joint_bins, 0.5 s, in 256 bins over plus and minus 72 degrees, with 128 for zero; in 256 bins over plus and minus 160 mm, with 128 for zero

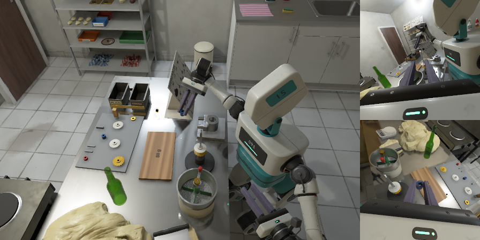R joints 132 77 -70 117 -68 96 25, 382 -290 305, 63 29 -72, 43 -90 1, 24. L joints 48 57 1 98 -33 89 -47, 361 230 328, -5 -100 -7, -98 6 -18, 32. Torso joints 203. Base. Camera 781 549 1210, -29 -63 -72, -90 44 -3

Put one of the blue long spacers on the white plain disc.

126 118 137 133 149 119 121 0 128 128 128 128 128 128 128 63 128 128 128 128
